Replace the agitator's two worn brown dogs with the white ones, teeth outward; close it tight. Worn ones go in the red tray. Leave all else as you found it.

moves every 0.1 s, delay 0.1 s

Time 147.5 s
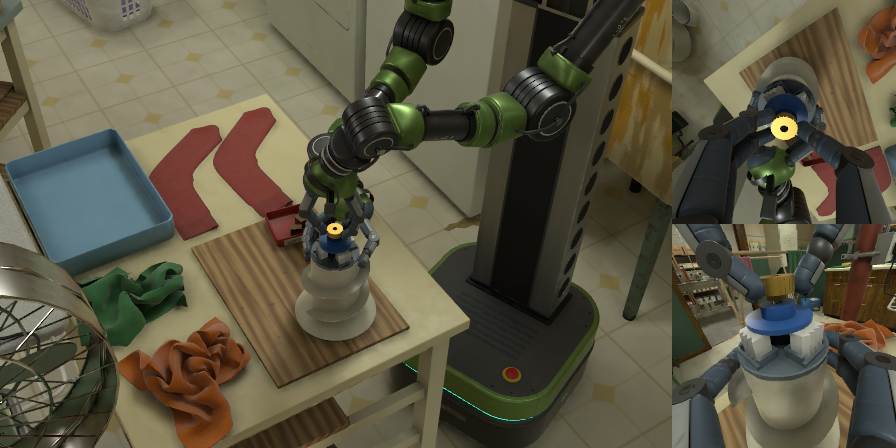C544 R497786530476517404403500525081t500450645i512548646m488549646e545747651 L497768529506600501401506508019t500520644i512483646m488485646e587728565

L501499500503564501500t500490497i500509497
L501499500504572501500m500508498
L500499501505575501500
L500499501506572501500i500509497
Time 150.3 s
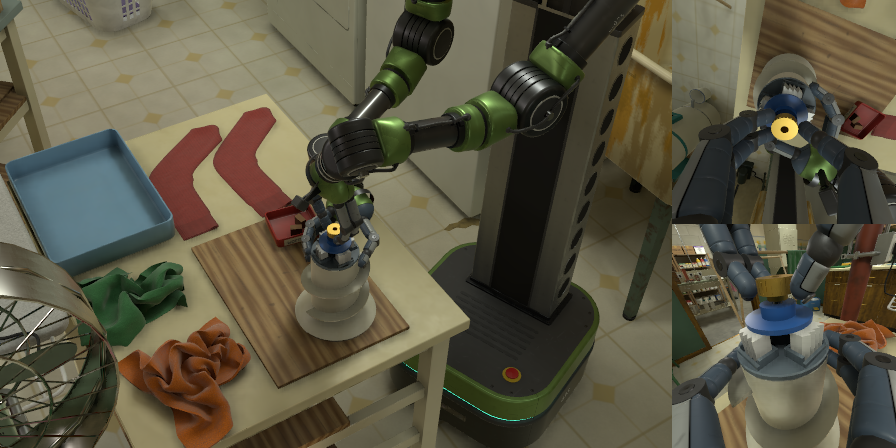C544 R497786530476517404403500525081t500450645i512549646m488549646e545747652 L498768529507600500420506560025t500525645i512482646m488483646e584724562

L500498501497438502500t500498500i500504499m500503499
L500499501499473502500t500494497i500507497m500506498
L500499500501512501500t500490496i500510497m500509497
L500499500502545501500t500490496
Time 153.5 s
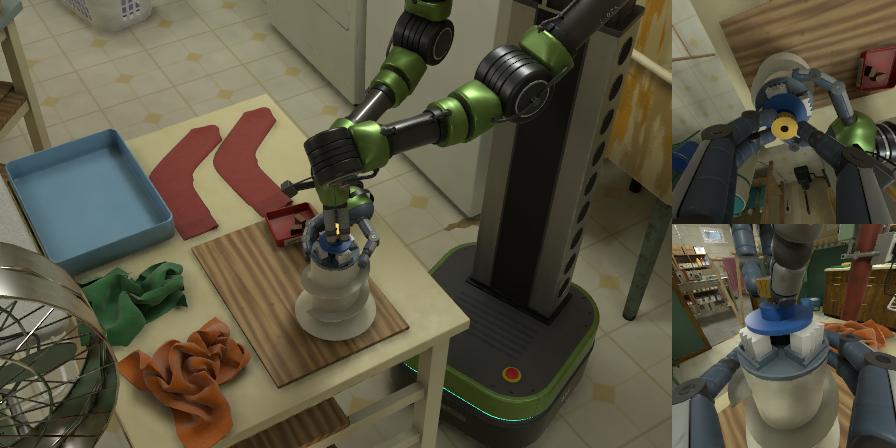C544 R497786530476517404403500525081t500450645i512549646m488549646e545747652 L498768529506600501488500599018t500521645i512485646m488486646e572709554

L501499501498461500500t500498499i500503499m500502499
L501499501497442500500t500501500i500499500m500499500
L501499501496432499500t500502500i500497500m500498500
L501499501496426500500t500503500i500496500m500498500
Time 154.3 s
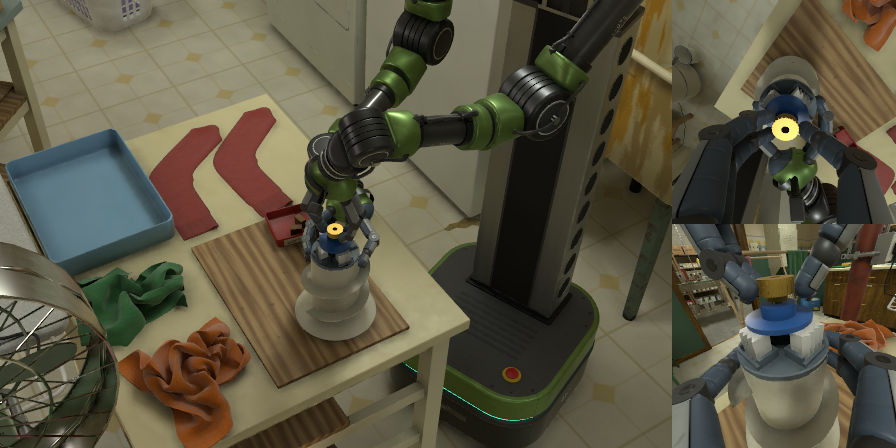C544 R497786530476517404403500525081t500450645i512548646m488549646e545747651 L498768529507600501403507525021t500522645i512484646m488485646e587728565

L500499501501511501500t500491497i500507498m500507497
L501499501502545501500i500508497m500508497
Ri500480497m500480498 L501499501504563501500t500492497
L501499501505572501500t500491497
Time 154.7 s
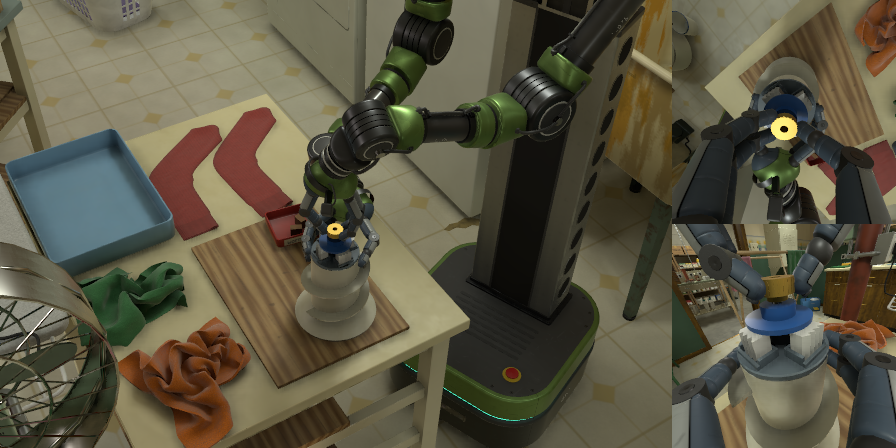C544 R497786530476517404403500525081t500450645i512549646m488549646e545747651 L498768529506600501403506525017t500520644i512485646m488486646e586727564

L500499501505575501500i500508498
L500499501505573502500
L501498501505562502500t500493498i500506498m500506498
L501498502503527501500t500498499i500502499m500502499
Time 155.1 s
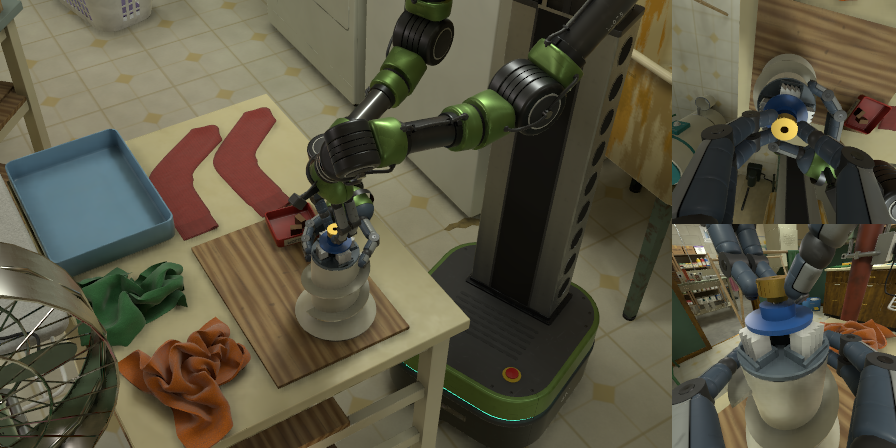C544 R497786530476517404403500524081t500450645i512549646m488549646e545747651 L498768529506600500458503591017t500520644i512485646m488486646e576714556

L501498501501488500500t500501500i500499500m500499500
L501499501498455500500t500502500i500498500m500498500
L501499501497437500500t500503500i500497500m500498500
L501499501496428500500
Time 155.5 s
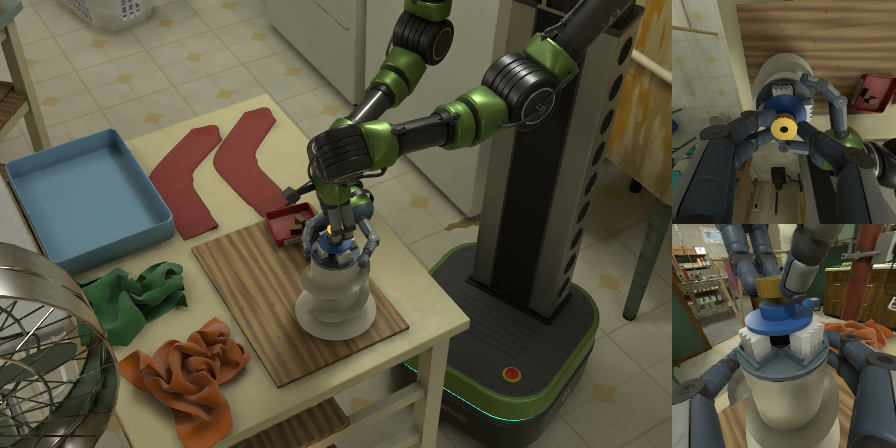C544 R497786530476517404403500524081t500450645i512549646m488549646e545747652 L497768529506600500449503586022t500522645i512483646m488484646e579719558

L501499501496425500500t500502501i500499501m500502501
L500499501496428501500t500497500i500502500m500502500
L500499501497438501500t500492498i500507498m500506498
L499499501499473502500t500498500i500503500m500502500
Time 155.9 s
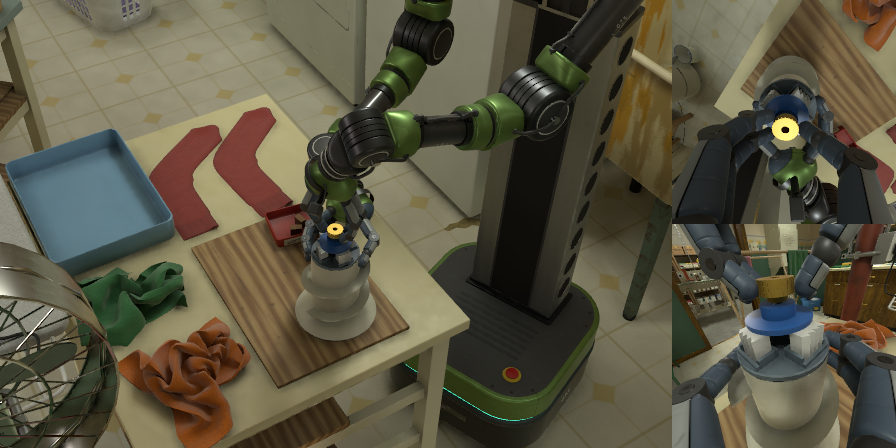C544 R497786530476517404403500524081t500450645i512549646m488549646e545747651 L498768529507600501406507533023t500524645i512482646m488484647e585726563

L500499500501511501500t500499500i500501500m500502500
L500499500502545501500t500494499i500504499m500506499
L501499500503564501500t500489496i500509497m500510496
L501499500504573502500
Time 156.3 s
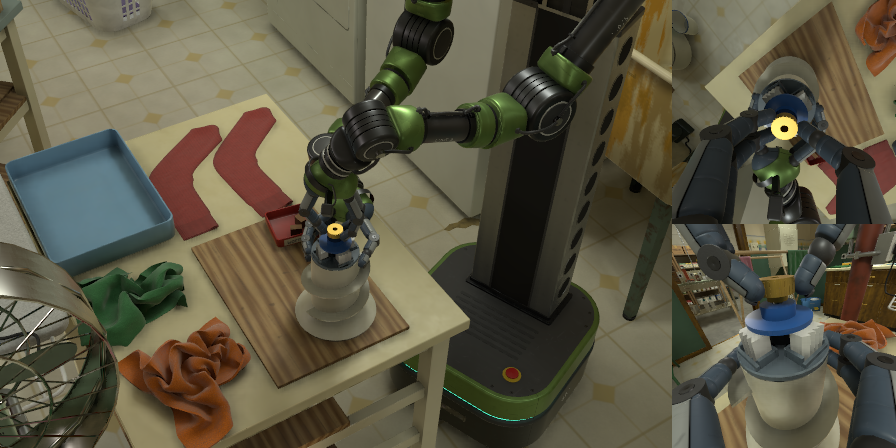C544 R497786530476517404403500524081t500450645i512549646m488549646e545747651 L498768529507600501403506525020t500521645i512483646m488486646e586727564

L500499501505575502500t500489496i500510497m500509497
L500499501505573502500
L500498501505563501500t500492498i500507498m500506498
L501498502504529501500t500497499i500502499m500502499
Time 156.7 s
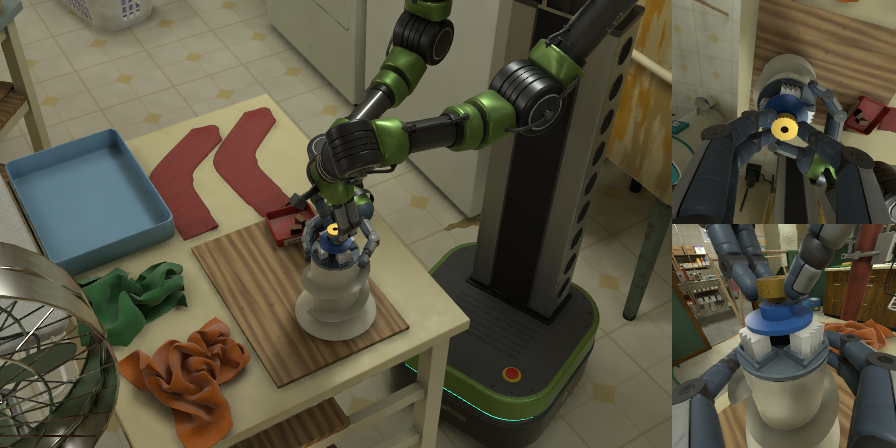C544 R497786530476517404403500525081t500450645i512549646m488549646e545747651 L498768529506600499449504586017t500520644i512485646m488487646e578717557

L501498502501490500500t500501500i500499500m500499500
L501499501499456500500t500502500i500497500m500498500
L501499501497437500500t500503500i500497500m500497500
L501499501497428500500
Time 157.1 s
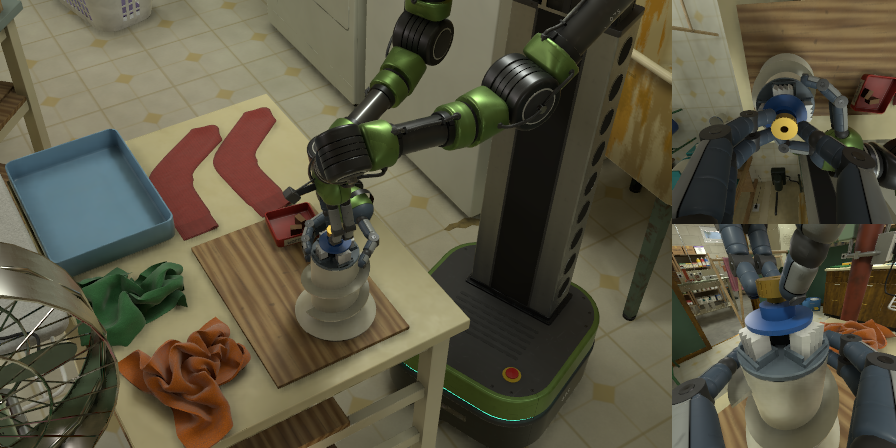C544 R497786530476517404403500524081t500450645i512549646m488549646e545747651 L497768529506600500449503586022t500523645i512482646m488484646e579719558

L501499501496425500500t500502501i500504500m500500501
L501499502497428501500i500504500m500500501
L500499502497438501500m500499500
L500499502499473501500t500496500i500501500m500504499
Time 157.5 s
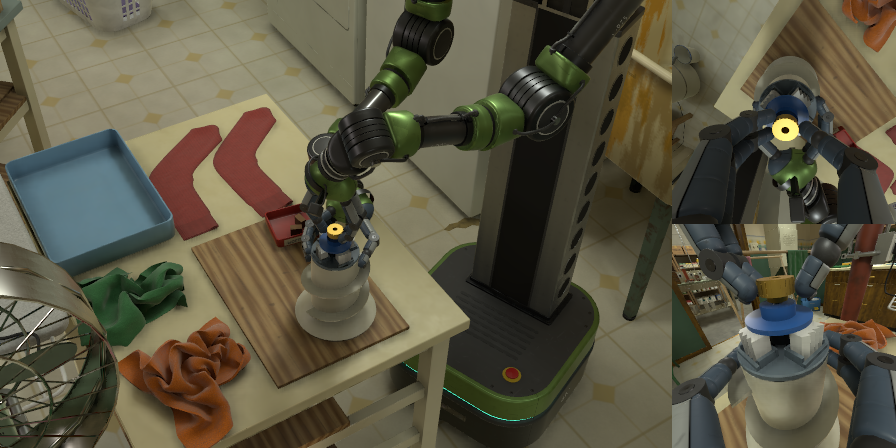C544 R497786530476517404403500525081t500450645i512549646m488549646e545747651 L498768529507600501403506524024t500525646i512484646m488483647e587728565

L500499501501512501500t500491497i500504498m500508497
L501499501502545501500t500487495i500508497m500511496
L501499500503564501500t500488496
L501499500504572501500i500509497m500510497
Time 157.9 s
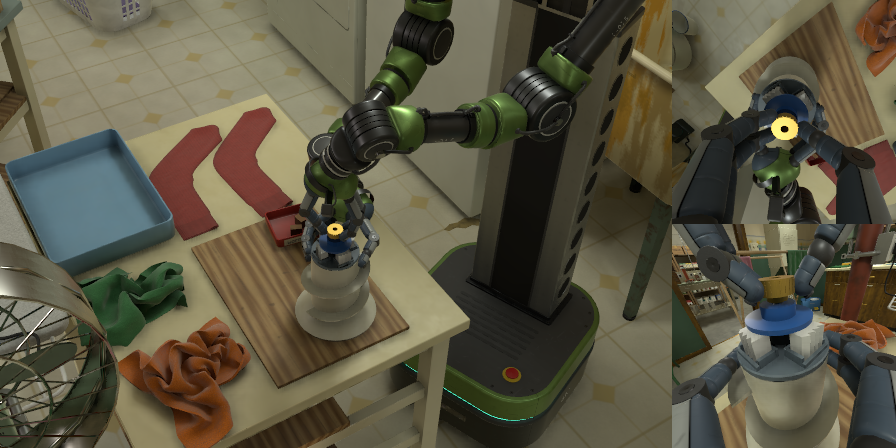C544 R497786530476517404403500525081t500450645i512549646m488549646e545747651 L498768529506600501403506525019t500522645i512485646m488485646e586727564

L500499500505575501500
L500498501506573501500m500509497
L501498501506563501500t500492498i500506498m500507498
L501498502504528501500t500497499i500502499m500502499
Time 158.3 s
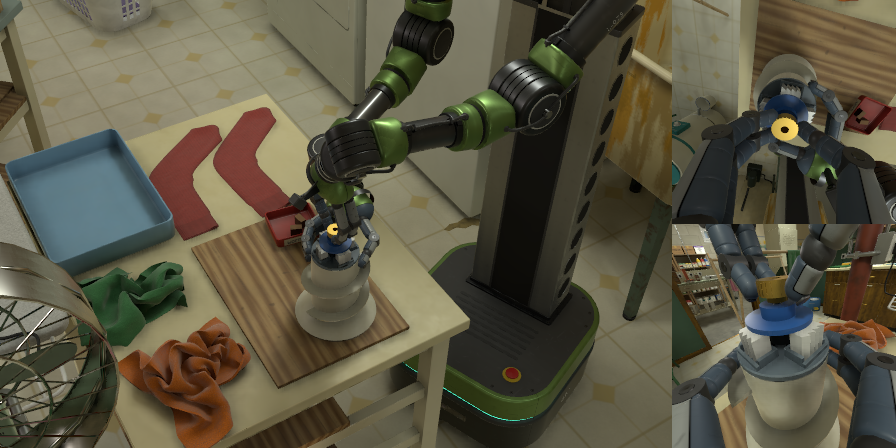C544 R497786530476517404403500525081t500450645i512549646m488549646e545747651 L498768529507600499449504586018t500521645i512485646m488486646e578717557

L501499502501488501500t500501500i500499500m500499500
L501499501498455500500t500502500i500498500m500498500
L502499501497436500500t500503500i500497500m500498500
L501499501496428500500i500498500
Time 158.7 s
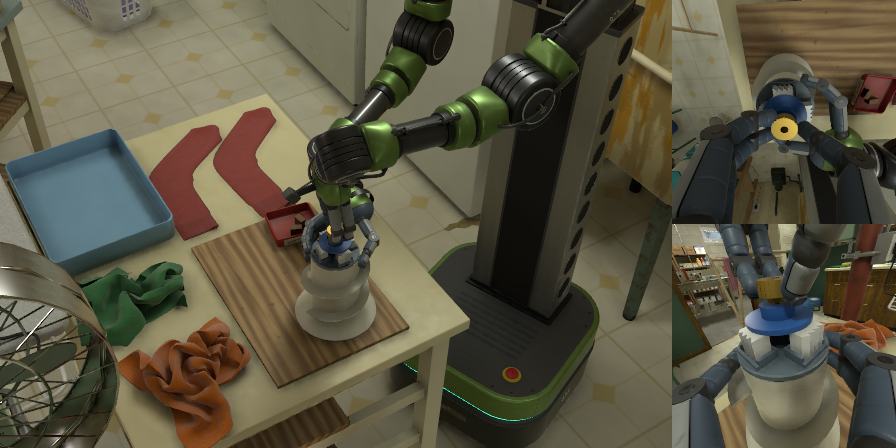C544 R497786530476517404403500525081t500450645i512549646m488549646e545747652 L497768529506600500457502590022t500523645i512484646m488483647e577716556

L501499501496425500500t500497501i500503501m500503500
L500499501496428501500t500491501i500503501
L500499501497438501500t500493501i500501501m500501500
L500499501499473501500t500499499i500501499m500503499
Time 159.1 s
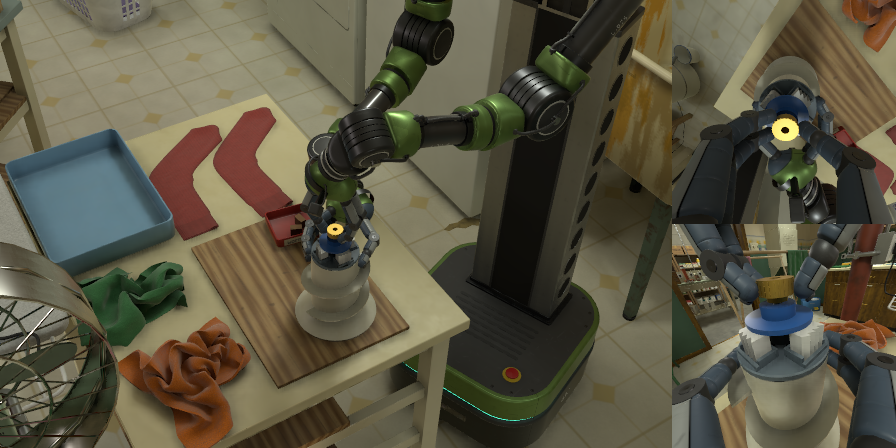C544 R497786530476517404403500525081t500450645i512548646m488549646e545747651 L498768529507600500406506533021t500522646i512484647m488484647e585726563

L501499501501512501500t500495496i500505497m500508497
L501499501502545501500t500491495i500509496m500511496
L501499501504564501500i500507497m500509497
L501499500504572501500t500489496i500509497m500510496
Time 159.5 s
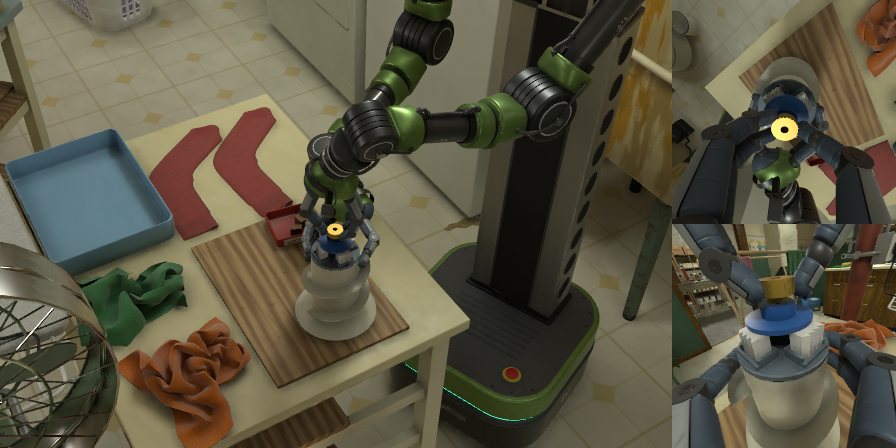C544 R497786530476517404403500525081t500450645i512549646m488549646e545747651 L498768529507600501403506525018t500521645i512485646m488486646e586727564

L501498501505575501500i500508498m500509497
L501498501505572502500
L501498501505562502500t500492498i500506499m500507498
L501498501503527501500t500497499i500502499m500502499
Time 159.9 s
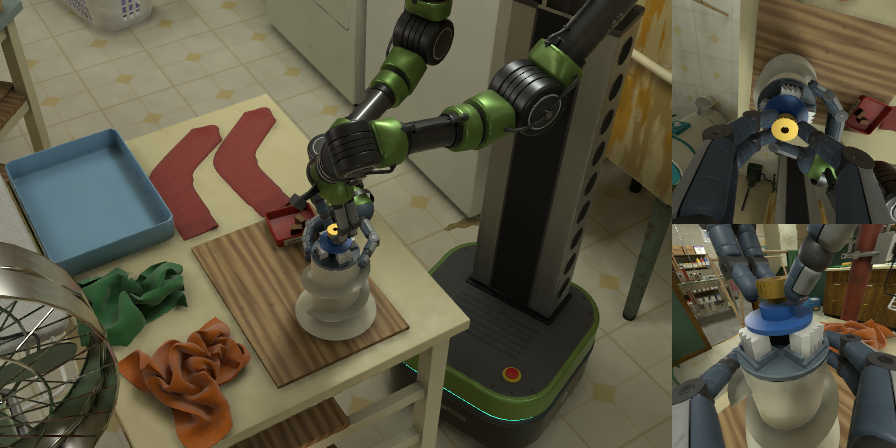C544 R497786530476517404403500525081t500450645i512548645m488549646e545747652 L498768529507600499449504586017t500521644i512486646m488487646e578717557

L501498501501489500500t500501500i500499500m500499500
L501499501498455500500t500502500i500498500m500498500
L501499501497437500500t500503500i500497500m500497500
L501499501497428500500
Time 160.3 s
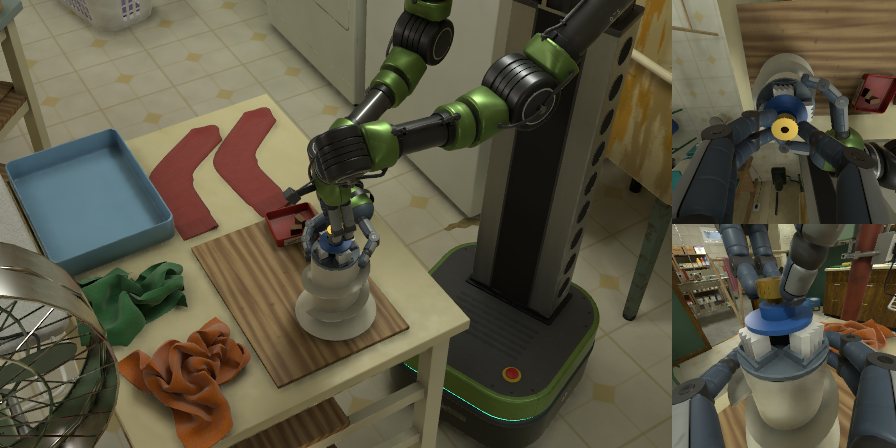C544 R497786530476517404403500525081t500450645i512548645m488549646e545747652 L498768529506600500457502590021t500522645i512484646m488484647e577716556

L501499501497425501500m500499500
L500499501496428501500t500495499i500503499m500504499
L500499501497438501500t500490497i500508498m500508497
L499498502498473501500t500488496i500510497m500510496
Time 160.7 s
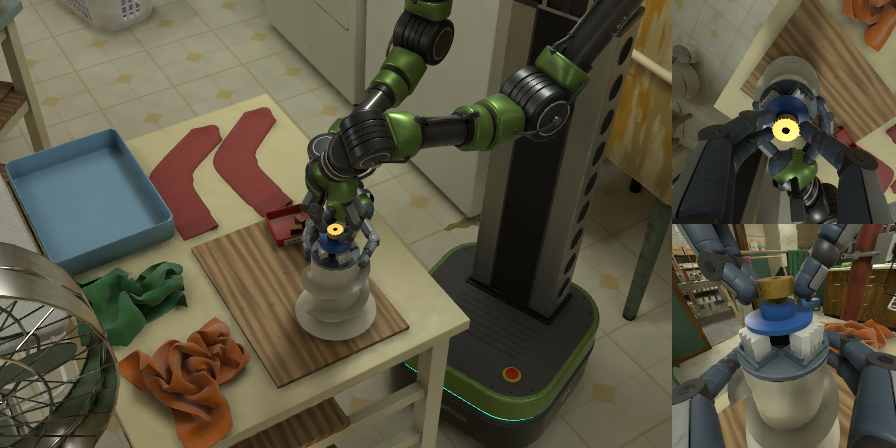C544 R497786530476517404403500525081t500450645i512548645m488549646e545747651 L498768529507600501406506533023t500524645i512483646m488483646e586726563

L500499501501511501500
L501498501502545501500t500490497m500508498
L501498500504564501500
L501499500504572501500
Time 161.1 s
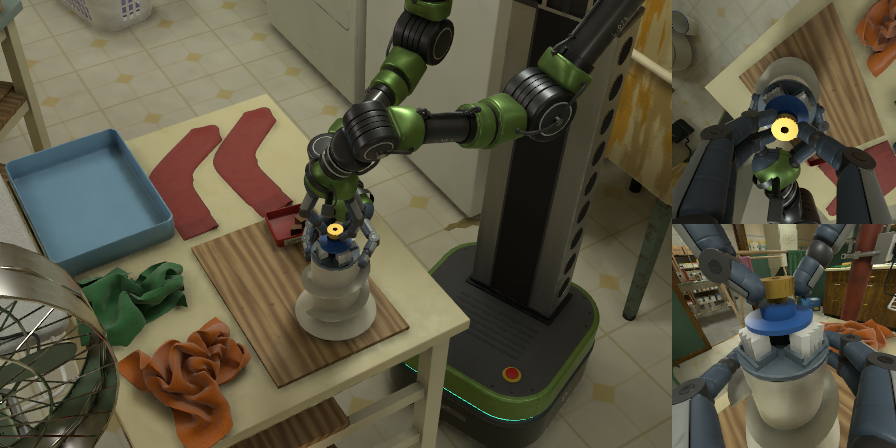C544 R497786530476517404403500525081t500450645i512548645m488549646e545747651 L498768529507600501403506525018t500521644i512485645m488486645e586727564

L500499501505575502500
L501499501505572502500
L501498501506565501500
L501498502505546501500
